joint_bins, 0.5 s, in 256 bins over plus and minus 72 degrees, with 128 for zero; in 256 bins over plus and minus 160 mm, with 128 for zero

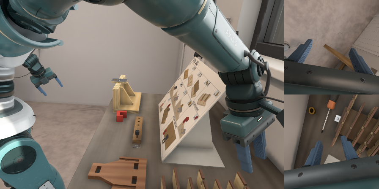R joints 59 110 -88 96 78 -51 -76, 260 -684 974, 14 -31 -94, -93 28 -24, 44. L joints -8 76 -45 135 7 -61 145, 299 316 861, 49 9 -87, 83 -36 43, 88. Torso joints 486. Base. Camera -146 -682 1240, 73 57 -37, 63 -78 5

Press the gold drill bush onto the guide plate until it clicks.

115 104 121 94 86 154 110 103 128 128 128 128 128 128 128 205 128 128 128 128
